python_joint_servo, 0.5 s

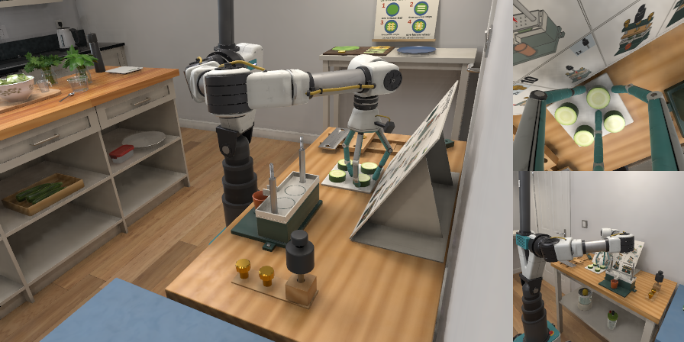R joints 108 48 -101 97 -82 87 18, 540 -187 26, 0 0 -100, -86 -50 0, 58, tips 0 -35 199, 31 18 199, -30 18 200. Torso joints 273. Base. Camera 786 -1133 539, -47 76 -44, 87 49 -8
arm.servo_j([1.891, 0.845, -1.770, 1.701, -1.438, 1.521, 0.312])
arm.gripper.move(0.058)
arm.move_thumb(0.000, -0.035, 0.199)
arm.move_index(0.031, 0.018, 0.199)
arm.move_middle(-0.030, 0.018, 0.200)
torso.move(0.273)
base.move(0.000, 0.000, 0.000)

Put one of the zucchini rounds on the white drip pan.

arm.gripper.move(0.044)
arm.move_thumb(0.000, -0.028, 0.199)
arm.move_index(0.025, 0.014, 0.199)
arm.move_middle(-0.023, 0.014, 0.200)
